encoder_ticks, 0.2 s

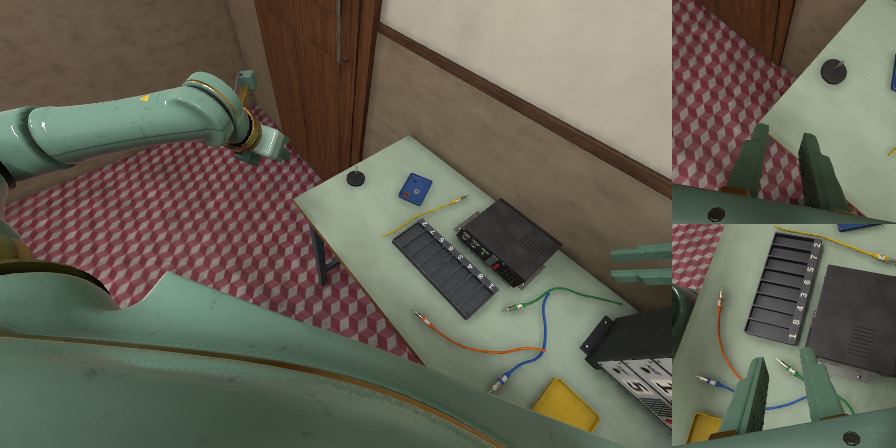R joints 36 81 -37 107 135 -85 -41, 397 -352 1059, 9 54 -84, 99 -14 2, 28. L joints 55 68 -61 130 71 -86 81, 454 276 1044, 56 -6 -83, -11 -99 0, 27. Torso joints 410. Base. Camera 107 22 1431, 49 17 -86, 33 -94 0
2458,2969,1632,3266,3588,1081,1585,28,2673,2818,1349,3531,2859,1069,2974,27,410,0,0,2048

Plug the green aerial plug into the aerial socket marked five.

2491,2931,1625,3200,3670,897,1478,28,2673,2817,1349,3531,2859,1069,2974,27,410,0,0,2048
